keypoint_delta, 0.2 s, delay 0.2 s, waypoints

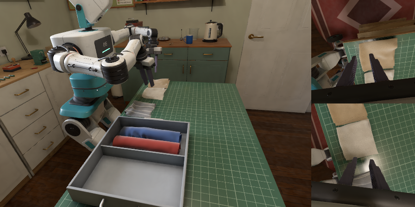R -58 398 930, 16 97 20, 79 -1 -62, 36. L -42 420 1219, -5 98 -20, 97 0 -23, 36. Base. Camera 508, -3 50 87, 100 5 0

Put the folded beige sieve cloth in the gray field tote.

R505505550485500498494501511 L500503501500500497500500498 B499500500
